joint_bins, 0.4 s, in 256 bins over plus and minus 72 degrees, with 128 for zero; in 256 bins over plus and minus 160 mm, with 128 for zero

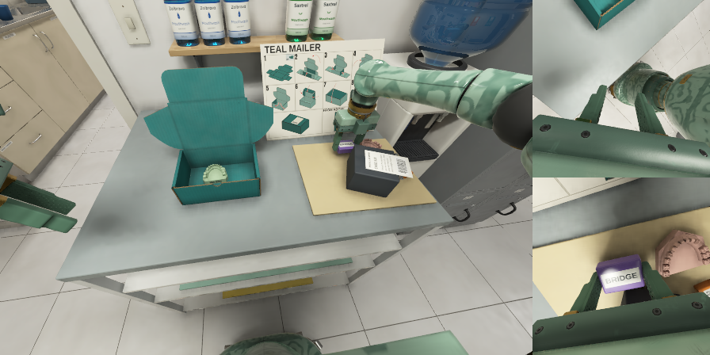R joints 108 38 -111 61 129 -91 49, 637 -337 41, -1 -1 -100, -2 -100 1, 59. L joints 105 84 -74 130 149 -101 30, 378 274 197, 1 -43 -90, -77 -58 26, 44. Torso joints 225. Base. Head -8 50. Camera 193 -11 454, 64 -9 -77, -14 -99 0

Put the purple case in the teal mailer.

142 127 126 127 141 114 133 129 128 128 128 128 128 128 128 103 128 128 128 128 128 128
